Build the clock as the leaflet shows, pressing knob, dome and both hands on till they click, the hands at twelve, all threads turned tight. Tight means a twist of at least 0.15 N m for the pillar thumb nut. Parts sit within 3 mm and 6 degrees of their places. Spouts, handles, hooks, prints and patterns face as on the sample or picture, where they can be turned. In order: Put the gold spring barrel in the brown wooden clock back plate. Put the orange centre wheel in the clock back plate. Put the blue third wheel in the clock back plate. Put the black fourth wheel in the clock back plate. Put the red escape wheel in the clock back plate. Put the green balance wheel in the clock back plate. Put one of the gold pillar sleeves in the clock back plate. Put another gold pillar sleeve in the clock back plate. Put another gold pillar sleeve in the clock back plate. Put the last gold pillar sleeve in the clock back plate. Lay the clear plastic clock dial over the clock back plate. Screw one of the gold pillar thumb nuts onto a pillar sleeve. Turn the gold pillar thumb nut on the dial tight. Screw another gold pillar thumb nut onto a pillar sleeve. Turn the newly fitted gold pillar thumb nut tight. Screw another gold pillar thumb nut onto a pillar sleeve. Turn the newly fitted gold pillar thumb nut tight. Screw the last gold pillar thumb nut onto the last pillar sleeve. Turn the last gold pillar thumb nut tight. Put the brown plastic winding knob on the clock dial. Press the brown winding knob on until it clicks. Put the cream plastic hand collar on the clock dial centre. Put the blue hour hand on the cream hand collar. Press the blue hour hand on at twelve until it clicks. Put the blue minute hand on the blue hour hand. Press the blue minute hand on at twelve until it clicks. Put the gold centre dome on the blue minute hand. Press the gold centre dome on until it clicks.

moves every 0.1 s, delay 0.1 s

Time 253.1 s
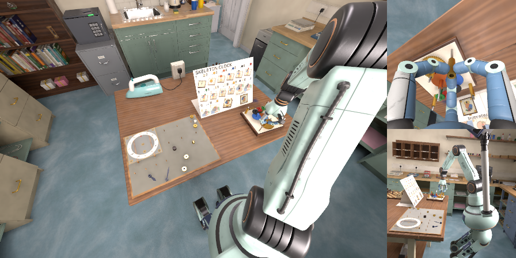C556 R601639361500600500421500562008t500488632i511506632m489507632e564521304 E476555

R499518500
R500523500
R500523500
R500519500
R500514499
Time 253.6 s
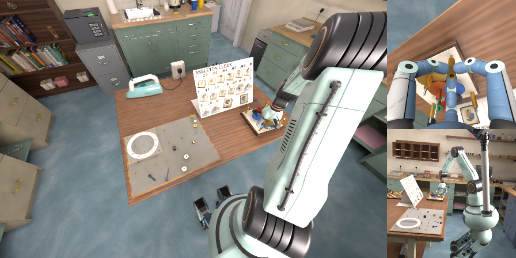C556 R601649361500600500421500562008t500488632i511506632m489507632e566525309 E476555

R500511499m506496495
R500508500
R500505500
hold
hold
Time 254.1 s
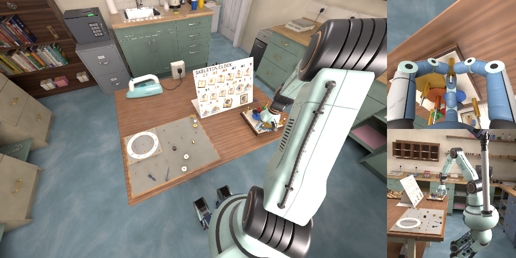C556 R601654361500600500421500562008t500488632i511506632m489506632e567527311 E476555

hold
R500499500500499500500t500502499i497498498m503498498
R500498500500498500500t500499500i499500500m501500500
R500499500500498500500t500498500i502501500m498501500
Rt500496500i504502500m497502500
R500500500t500494500i505503500m495503500
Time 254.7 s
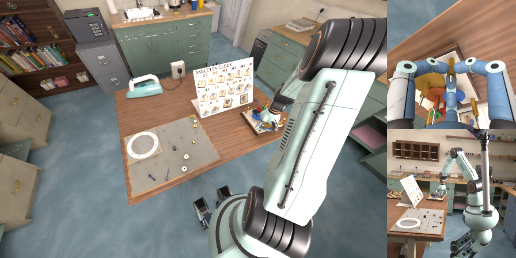C556 R601653361500600500420500560012t500486632i512506632m487507632e567527311 E476555

hold
Rm498502500
R500497500t500495500i505503500m496503500
R500486500t500486502i514509504m486508504
R496474499t500482510i521513513m480512513
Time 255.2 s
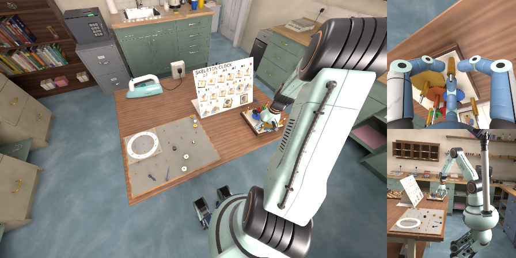C556 R601652361500600500420500560027t500478632i519510633m481511632e567527311 E476555

R480470497t500469514i528517513m473515513
R461473495t500466511i533519509m468518509
R446483494t500461504i531518503m469518503
R437492492499499500500t500471500i524513500m475514500
R435497492499498501500i513507499m486508499
